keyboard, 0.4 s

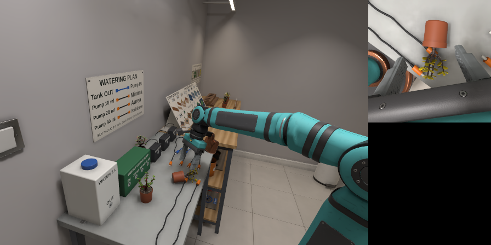R 43 467 728, -26 95 -17, -54 0 84, 76. Camera 1420, 2 35 94, 100 -6 0

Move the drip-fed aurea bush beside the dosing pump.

> a2 f9 w3 k3 e13 j6
